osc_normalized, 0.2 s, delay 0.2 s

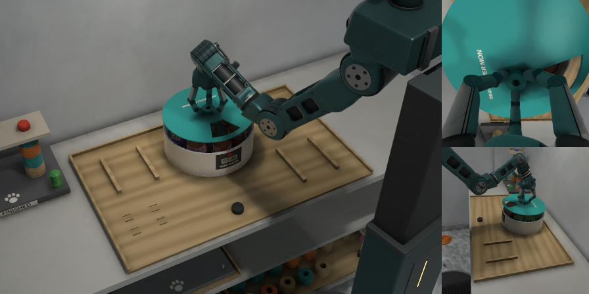R 592 41 172, -1 0 -100, -74 67 0, 33, tips 0 -23 151, 21 12 151, -23 13 152. Base. Camera -566 960 1333, 57 -48 -67, -64 -77 0

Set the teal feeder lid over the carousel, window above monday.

[0.001, 0.001, -0.004, 0.000, 0.000, 0.000, 0.76, 0.000, 0.000, 0.000, 0.000, 0.000, 0.000, 0.000, 0.000, 0.000, 0.000, 0.000, 0.000]
